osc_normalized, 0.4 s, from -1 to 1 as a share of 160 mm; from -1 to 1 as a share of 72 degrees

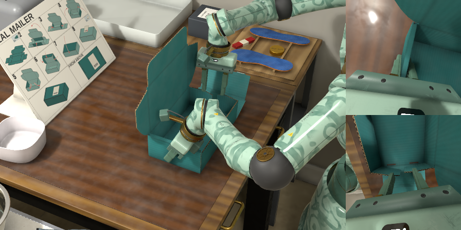R 521 19 83, 2 15 -99, 100 1 2, 48. L 567 282 27, 49 -5 -87, -11 -99 0, 12. Base. Camera 167 1358 1101, 27 -73 -63, -94 -33 -1

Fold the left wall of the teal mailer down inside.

[0.000, 0.000, 0.000, 0.000, 0.000, 0.000, 0.13, -0.002, -0.001, -0.039, -0.001, 0.001, 0.002, 0.89, 0.000, 0.000, 0.000]
